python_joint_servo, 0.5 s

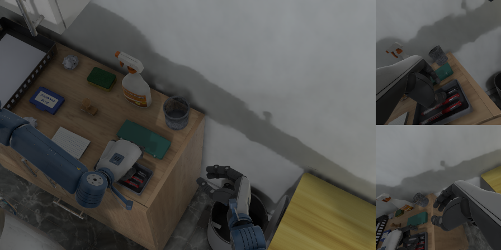R joints -7 78 -22 125 63 -16 88, 576 -274 982, 11 89 -44, 92 -26 -30, 24, tips 21 44 177, 34 90 178, 9 89 178, -14 57 94, -30 55 84. L joints 48 26 -96 122 -8 -98 96, 553 -19 838, 29 2 -96, -96 -4 -29, 19, tips 22 -38 176, 22 -95 178, 9 -61 106, -14 -57 94, -31 -55 85. Torso joints 455. Camera 110 -457 2382, 38 21 -90, 48 -88 0
right.servo_j([-0.120, 1.369, -0.381, 2.187, 1.106, -0.282, 1.536])
right.gripper.move(0.024)
right.move_thumb(0.021, 0.044, 0.177)
right.move_index(0.034, 0.090, 0.178)
right.move_middle(0.009, 0.089, 0.178)
right.move_ring(-0.014, 0.057, 0.094)
right.move_little(-0.030, 0.055, 0.084)
left.servo_j([0.845, 0.454, -1.673, 2.129, -0.140, -1.717, 1.668])
left.gripper.move(0.019)
left.move_thumb(0.022, -0.038, 0.176)
left.move_index(0.022, -0.095, 0.178)
left.move_middle(0.009, -0.061, 0.106)
left.move_ring(-0.014, -0.057, 0.094)
left.move_little(-0.031, -0.055, 0.085)
torso.move(0.455)

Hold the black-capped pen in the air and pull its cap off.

right.move_thumb(0.021, 0.043, 0.177)
right.move_index(0.034, 0.089, 0.178)
left.servo_j([0.830, 0.453, -1.681, 2.150, -0.159, -1.740, 1.670])
left.move_thumb(0.021, -0.038, 0.176)
left.move_index(0.021, -0.094, 0.178)
left.move_little(-0.030, -0.055, 0.085)
